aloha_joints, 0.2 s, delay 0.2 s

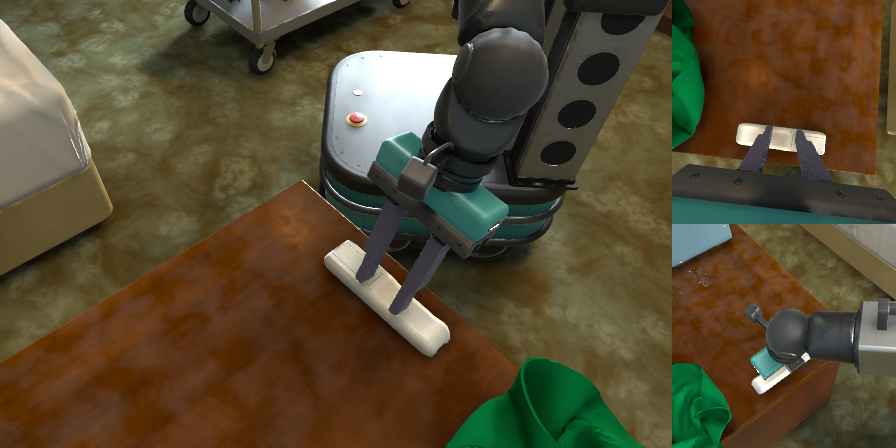R joints -85 78 124 -15 -68 -137, 176 674 40, 26 17 -95, 71 -70 7, 42. Torso joints 424. Camera 231 1012 561, 1 -63 -78, -100 -5 3
[-1.480, 1.370, 0.124, -0.262, -1.183, -2.391, 0.33, 0.424]

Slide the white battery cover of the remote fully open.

[-1.482, 1.365, 0.126, -0.262, -1.179, -2.388, 0.33, 0.424]
